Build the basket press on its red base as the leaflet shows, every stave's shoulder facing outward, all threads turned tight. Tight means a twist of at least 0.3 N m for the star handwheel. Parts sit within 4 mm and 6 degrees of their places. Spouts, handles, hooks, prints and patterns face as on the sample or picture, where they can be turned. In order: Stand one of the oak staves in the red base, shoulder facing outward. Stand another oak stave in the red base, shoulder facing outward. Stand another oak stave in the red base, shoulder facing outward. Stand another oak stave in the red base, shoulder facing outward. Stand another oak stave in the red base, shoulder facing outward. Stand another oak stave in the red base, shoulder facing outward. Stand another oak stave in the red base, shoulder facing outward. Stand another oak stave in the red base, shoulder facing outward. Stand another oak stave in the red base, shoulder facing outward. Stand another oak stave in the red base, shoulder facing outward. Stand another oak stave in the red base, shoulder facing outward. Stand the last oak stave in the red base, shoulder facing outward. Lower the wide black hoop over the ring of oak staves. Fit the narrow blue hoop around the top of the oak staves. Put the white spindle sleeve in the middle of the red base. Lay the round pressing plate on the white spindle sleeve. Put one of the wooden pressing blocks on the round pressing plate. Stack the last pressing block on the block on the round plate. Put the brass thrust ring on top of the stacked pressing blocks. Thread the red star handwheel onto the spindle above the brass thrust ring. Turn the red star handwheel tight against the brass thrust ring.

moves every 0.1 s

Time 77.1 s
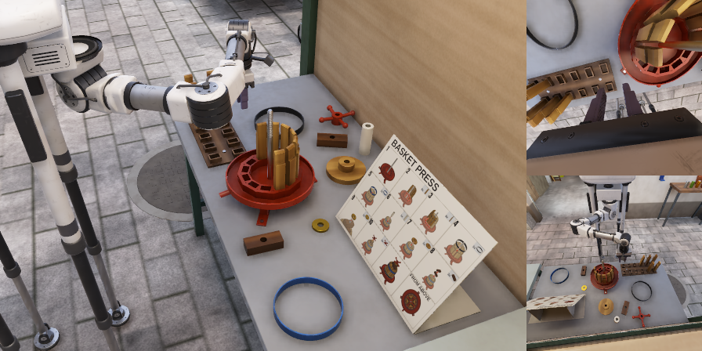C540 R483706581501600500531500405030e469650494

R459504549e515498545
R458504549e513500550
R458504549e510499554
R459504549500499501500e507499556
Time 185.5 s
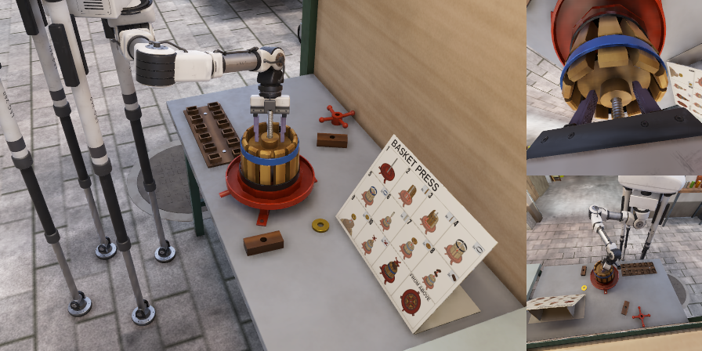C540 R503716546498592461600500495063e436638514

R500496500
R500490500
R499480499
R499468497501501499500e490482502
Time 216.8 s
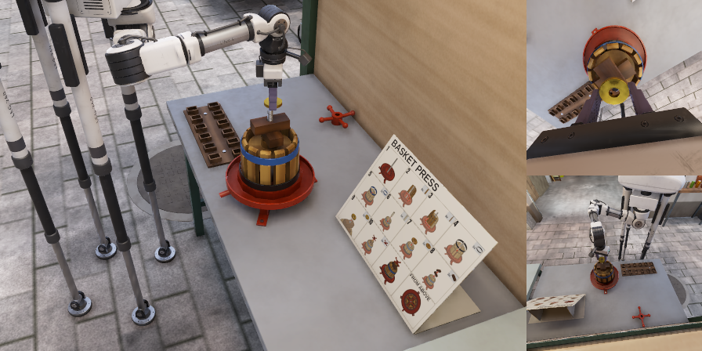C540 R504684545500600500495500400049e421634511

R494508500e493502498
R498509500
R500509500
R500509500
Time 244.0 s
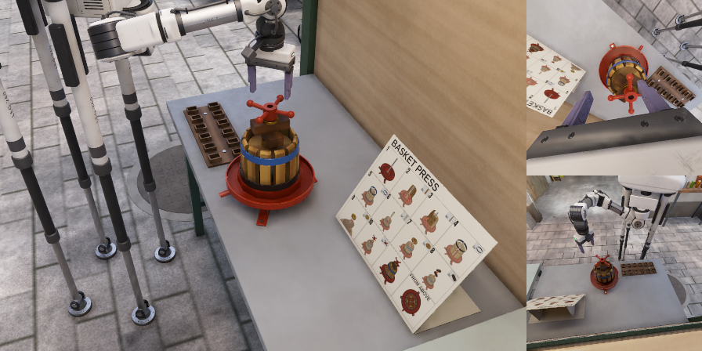C540 R503662522500600500408500538080e414621514

hold
hold
hold
hold
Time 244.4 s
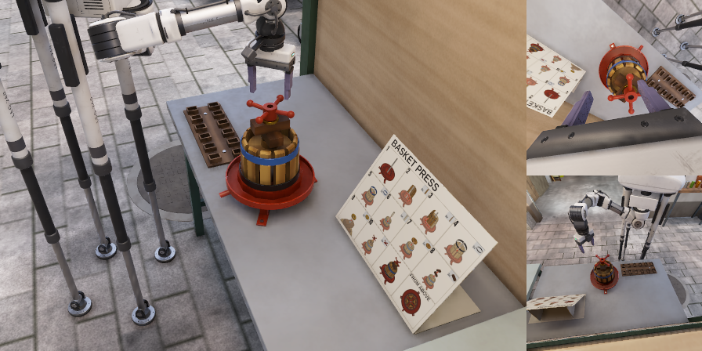C540 R503662522500600500408500538080e414621514

hold
hold
hold
hold
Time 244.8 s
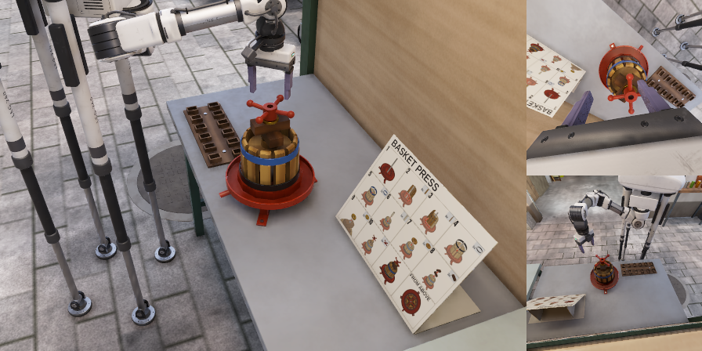C540 R503662522500600500408500538080e414621514

done
